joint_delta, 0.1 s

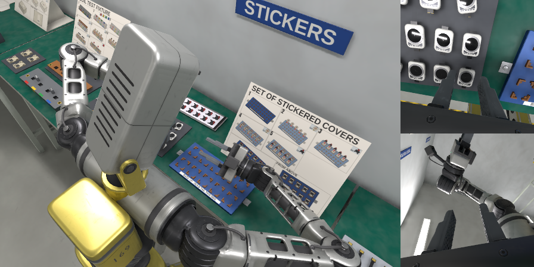R joints 70 54 -97 116 12 44 -164, 317 -9 196, -20 96 18, -78 -5 -62, 38. L joints 112 58 -124 130 -91 71 -112, 330 220 64, 0 0 -100, -2 -100 0, 35. Torso joints 377. Base. Camera -105 -349 899, 49 42 -76, 65 -76 0

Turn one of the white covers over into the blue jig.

R430474543482515513479500 L482500487498474484505500 B500500500
